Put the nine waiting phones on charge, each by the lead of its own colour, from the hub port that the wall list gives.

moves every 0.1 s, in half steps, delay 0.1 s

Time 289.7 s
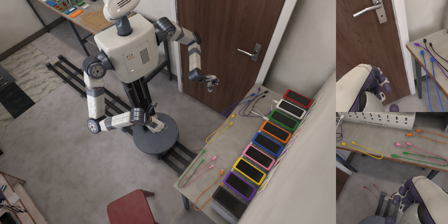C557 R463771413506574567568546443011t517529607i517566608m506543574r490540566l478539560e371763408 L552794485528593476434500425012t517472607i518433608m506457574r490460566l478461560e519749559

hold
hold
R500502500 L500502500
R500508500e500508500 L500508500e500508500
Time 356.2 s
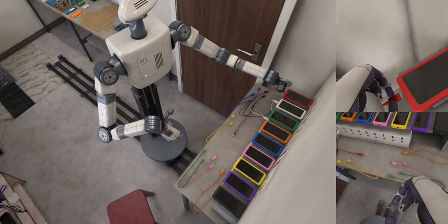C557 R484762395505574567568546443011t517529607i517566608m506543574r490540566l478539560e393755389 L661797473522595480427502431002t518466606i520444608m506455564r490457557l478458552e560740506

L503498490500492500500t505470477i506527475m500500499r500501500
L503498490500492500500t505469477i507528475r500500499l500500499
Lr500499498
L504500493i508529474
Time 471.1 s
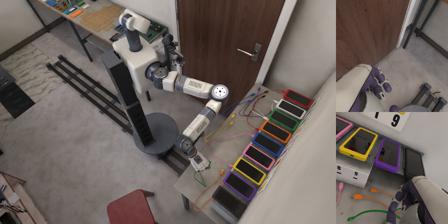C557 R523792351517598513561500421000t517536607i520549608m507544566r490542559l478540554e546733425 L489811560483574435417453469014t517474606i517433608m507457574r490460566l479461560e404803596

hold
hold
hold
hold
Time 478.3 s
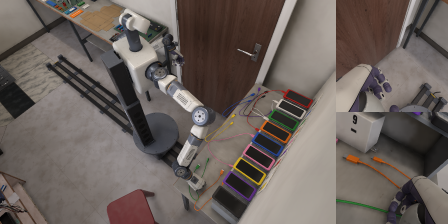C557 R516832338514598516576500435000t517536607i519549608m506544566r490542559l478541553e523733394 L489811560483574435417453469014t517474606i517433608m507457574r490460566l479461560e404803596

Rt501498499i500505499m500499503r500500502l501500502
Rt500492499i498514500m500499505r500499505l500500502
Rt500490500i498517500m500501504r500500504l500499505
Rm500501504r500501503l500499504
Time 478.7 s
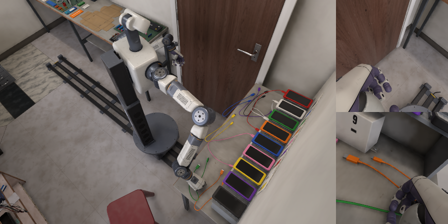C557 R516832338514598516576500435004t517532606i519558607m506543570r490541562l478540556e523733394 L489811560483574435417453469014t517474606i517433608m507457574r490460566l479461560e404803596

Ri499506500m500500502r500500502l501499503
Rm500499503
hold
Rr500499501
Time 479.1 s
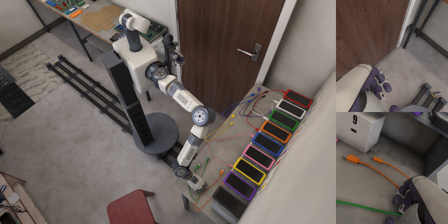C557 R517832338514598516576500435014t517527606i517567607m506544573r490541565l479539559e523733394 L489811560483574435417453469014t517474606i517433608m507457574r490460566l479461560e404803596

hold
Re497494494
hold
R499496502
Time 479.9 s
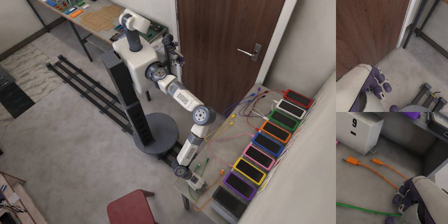C557 R516829339514598516576500435014t517527606i517567608m506543574r490540566l479539559e524731395 L489811560483574435417453469014t517474606i517433608m507457574r490460566l479461560e404803596

R496448502
R497456501
R500478500
R502494501
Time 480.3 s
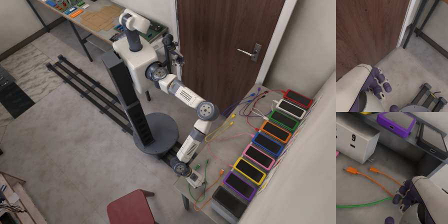C557 R516819339514598515576500435014t517527606i517567608m506543574r490540566l479539559e529731399 L489811560483574435417453469014t517474606i517433608m507457574r490460566l479461560e404803596

hold
hold
hold
hold
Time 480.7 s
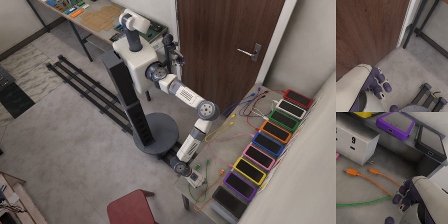C557 R516819339514598516576500435014t517527606i517567608m506543574r490540566l479539559e530731400 L489811560483574435417453469014t517474606i517433608m507457574r490460566l479461560e404803596

hold
hold
hold
hold
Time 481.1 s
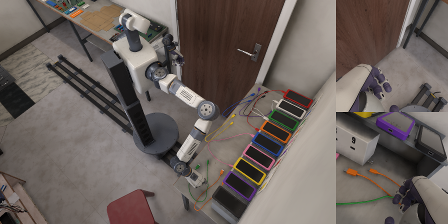C557 R516819339514598516576500435014t517527606i517567608m506543574r490540566l479539559e530731400 L489811560483574435417453469014t517474606i517433608m507457574r490460566l479461560e404803596

hold
hold
hold
hold
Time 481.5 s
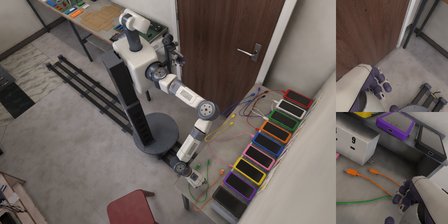C557 R516819339514598516576500435014t517527606i517567608m506543574r490540566l479539559e530731400 L489811560483574435417453469014t517474606i517433608m507457574r490460566l479461560e404803596

hold
hold
hold
hold
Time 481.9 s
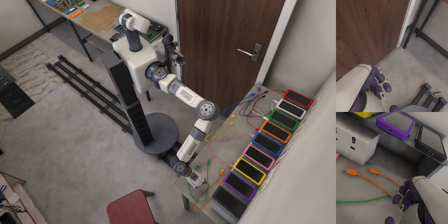C557 R516819339514598516576500435014t517527606i517567608m506543574r490540566l479539559e530731400 L489811560483574435417453469014t517474606i517433608m507457574r490460566l479461560e404803596

hold
hold
hold
hold
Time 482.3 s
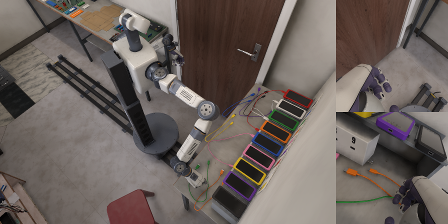C557 R516819339514598516576500435014t517527606i517567608m506543574r490540566l479539559e530731400 L489811560483574435417453469014t517474606i517433608m507457574r490460566l479461560e404803596

hold
hold
hold
hold
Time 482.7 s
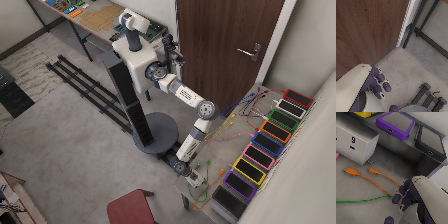C557 R516819339514598516576500435014t517527606i517567608m506543574r490540566l479539559e530731400 L489811560483574435417453469014t517474606i517433608m507457574r490460566l479461560e404803596

hold
hold
hold
hold
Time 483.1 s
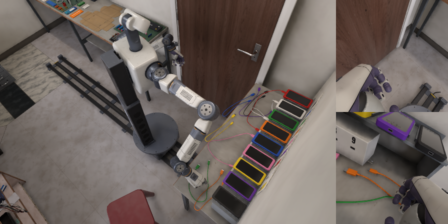C557 R516819339514598516576500435014t517527606i517567608m506543574r490540566l479539559e530731400 L489811560483574435417453469014t517474606i517433608m507457574r490460566l479461560e404803596

R498464499t500499500i500501500
R498426499503500499500
R500404500503502499500
R502400501
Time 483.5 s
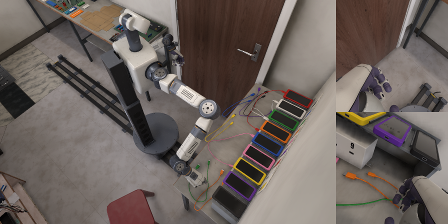C557 R516811339514598516576500435015t517526606i517568608m506543574r490540566l479539559e532730402 L489811560483574435417453469014t517474606i517433608m507457574r490460566l479461560e404803596

R509400505502502497500
R519408511506504494500
R542430524510510490500
R566458538513514485500
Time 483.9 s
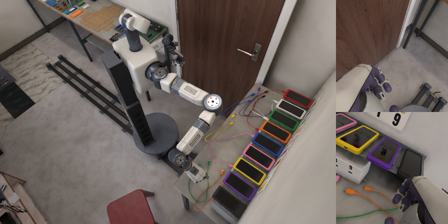C557 R517791340516597518574500433015t517526606i517568608m506543574r490540566l479539559e537729408 L489811560483574435417453469014t517474606i517433608m507457574r490460566l479461560e404803596

R582484547516516484500
R585502549516516484500
R577528542513514485500
R564546532511512488500
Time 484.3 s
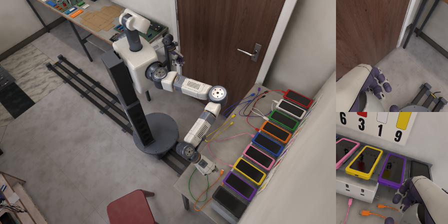C557 R533786349528593525567500425015t517526606i517568608m506543574r490540566l479539559e544727419 L489811560483574435417453469014t517474606i517433608m507457574r490460566l479461560e404803596

R538536517
R513514505504502498500
hold
hold
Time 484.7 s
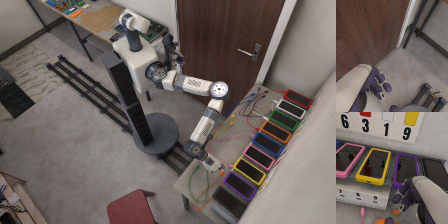C557 R542792354535589528562500422015t517526606i517568608m506543574r490540566l479539559e546725424 L489811560483574435417453469014t517474606i517433608m507457574r490460566l479461560e404803596

hold
hold
R498500499
R489500496500502500500 B500498503
R479500493500504500500 B501496508
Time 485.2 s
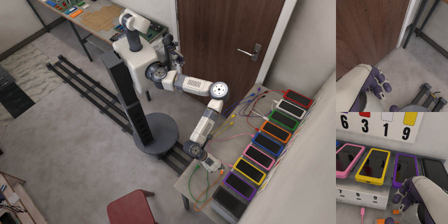C557 R542792354535589529562501422015t517526606i517568608m506543574r490540566l479539559e546725423 L489811560483574435417453469014t517474606i517433608m507457574r490460566l479461560e404803596

R468500488500504500500 B502494512
R461502487500506500500 B502493515
R451502486500508500500 B502491517
R445500483500508500500 B502490520
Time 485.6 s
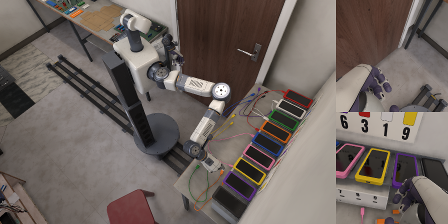C557 R542792354535589529562500422015t517526606i517568608m506543574r490540566l479539559e548726422 L489811561485574435418453466014t517474606i517433608m507457574r490460566l479461560e403803594

R442500481500508500500 B502489521
R442500481500508500500 B502489522
R441500482500508500500 B502489522
R443500483500508500500 B502490521
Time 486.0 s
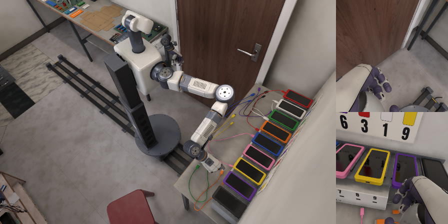C557 R542792354535589528562500422015t517526606i517568608m506543574r490540566l479539559e552727419 L488811561489574434421453461014t517474606i517433608m507457574r490460566l479461560e400803589

R447500484500508500500 B502490520
R452500487500508500500 B501491518
R460500489 B501492515
R469500489500504500500 B501494511
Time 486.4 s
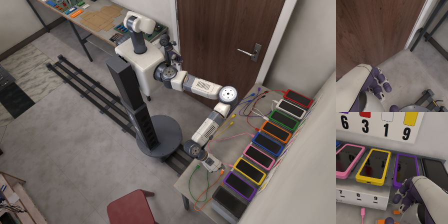C557 R542792354535589528562500422015t517526606i517568608m506543574r490540566l479539559e556728417 L487811562493574433423453456014t517474606i517433608m507457574r490460566l479461560e397803585

R481498494 B500496508
R490498497
R496500500
hold
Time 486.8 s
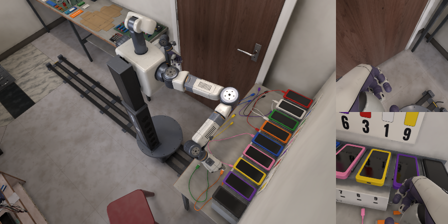C557 R542792354535589529563500422015t517526606i517568608m506543574r490540566l479539559e557728416 L486811562494574433424453455014t517474606i517433608m507457574r490460566l479461560e396803582

hold
hold
hold
R504538498
R506576494
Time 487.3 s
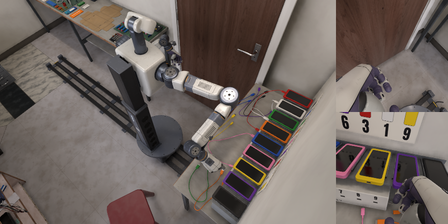C557 R542793354535589529563500422015t517526606i517568608m506543574r490540566l479539559e557728416 L486811562494574433424453455014t517474606i517433608m507457574r490460566l479461560e397803583

R508598493500502500500
R509600492
R508590493
R506574497
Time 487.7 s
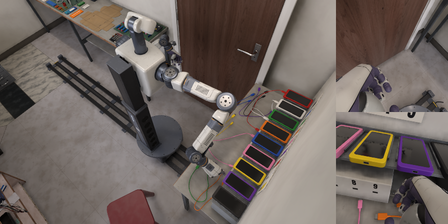C557 R544813352536589529562500422015t517526606i517568608m506543574r490540566l479539559e553729410 L486811562494574433424453455014t517474606i517433608m507457574r490460566l479461560e397803583

R503542499
hold
R500500500
hold
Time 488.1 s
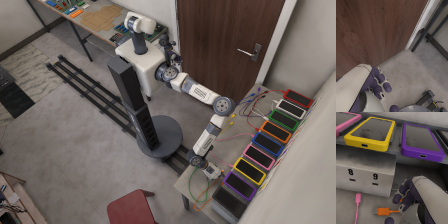C557 R545820352536589528562500422015t517526606i517568608m506543574r490540566l479539559e550730405 L486811562494574433424453455014t517474606i517433608m507457574r490460566l479461560e397803583

R503504499
R515524497
R529546494
R529554494
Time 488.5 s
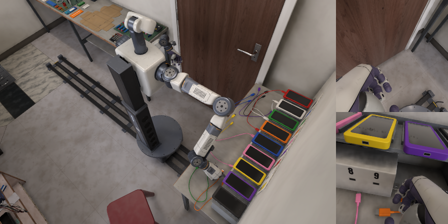C557 R547823352535589528562500422015t517526606i517568608m506543574r490540566l479539559e549730405 L486811562494574433424453455014t517474606i517433608m507457574r490460566l479461560e397803583

R518548497
R507536500
R503524499
R500514500
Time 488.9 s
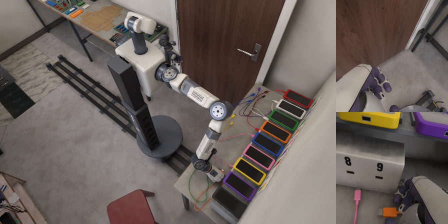C557 R550832351536589529562500422015t517526606i517568608m506543574r490540566l479539559e545732400 L486811562494574433424453455014t517474606i517433608m507457574r490460566l479461560e397803583

hold
hold
hold
Rt499504501i500496501
hold
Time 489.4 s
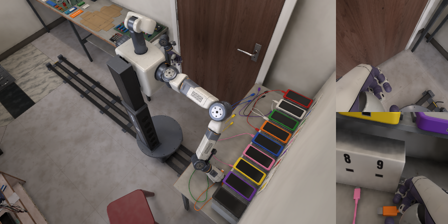C557 R550833351535589528562500422015t518526606i517568607m506543574r490540566l479539559e545732399 L486811562494574433424453455014t517474606i517433608m507457574r490460566l479461560e397803583

Ri500495500
Rt500503500i501495500
Ri501495500
R503504499t499498500i500495500
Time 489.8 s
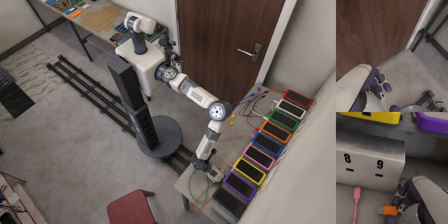C557 R550833351535589528562500422008t518530606i518562608m506543574r490540566l479539559e545732400 L486811562494574433424453455014t517474606i517433608m507457574r490460566l479461560e396803583

Ri500495500
Rt499501499i500499499
Rt500505498i501498498m500500498r500500498l500500499
Rt500508497i501496497m500500497r500500497l500500497
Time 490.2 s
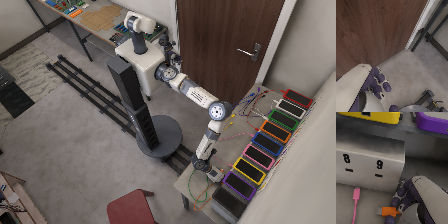C557 R550833351535589528562500422008t518529606i518560607m506543574r490540566l479539559e545732400 L486811562494574433424453455014t517474606i517433608m507457574r490460566l479461560e397803583

R500500500i501494498m500500497l501500497
R500494500t500506499i501493498m500500497r500500497
R500486500t500505499m500500497r500500497l501501497
R500478500t499502499i500496498m500500497
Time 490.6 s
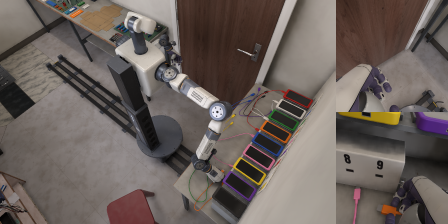C557 R550833351535589528562500422004t518532606i519559608m506543570r490540562l479539556e545732400 L486811562494574433424453455014t517474606i517433608m507457574r490460566l479461560e397803583

R500470500m500500497r500500497l500500498
R500462500t499501499m500500497r500501498l500501498
R500466500i501496498m500500497
Rm500501498l500501499
